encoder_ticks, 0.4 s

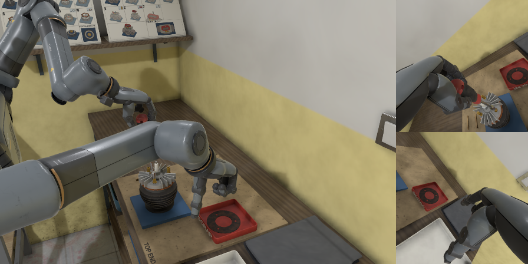R joints 108 114 -107 129 94 -46 16, 517 -340 284, 0 1 -100, 94 35 0, 71, tips 17 -13 122, 29 105 124, 6 43 74, -13 40 66. L joints 139 47 -103 132 84 -79 119, 459 -31 358, 17 11 -98, -96 -18 -19, 25, tips 17 -26 123, 25 -68 125, 6 -66 124, -14 -43 56. Torso joints 720. Base. Camera 223 -862 738, 40 81 -43, 89 -45 -2
3278,3340,826,3512,3119,1522,2228,71,17,-13,122,29,105,124,6,43,74,-13,40,66,3629,2584,879,3546,3009,1146,3404,25,17,-26,123,25,-68,125,6,-66,124,-14,-43,56,720,0,0,2048

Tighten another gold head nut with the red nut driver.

3278,3342,826,3513,3120,1520,2228,71,17,-13,122,29,105,124,6,43,75,-13,40,66,3559,2717,873,3530,3015,1292,3191,10,19,-41,120,24,-58,122,6,-61,122,-13,-43,56,720,0,0,2048
